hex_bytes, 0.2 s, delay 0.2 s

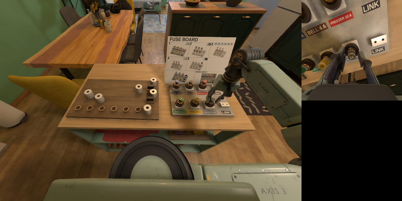R 346 452 343, 0 100 0, 94 0 -35, 36. Base. Head 1 53. Camera 537, 0 80 60, 100 0 0

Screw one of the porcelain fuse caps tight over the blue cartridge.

7F2778674800800800885800800800800800
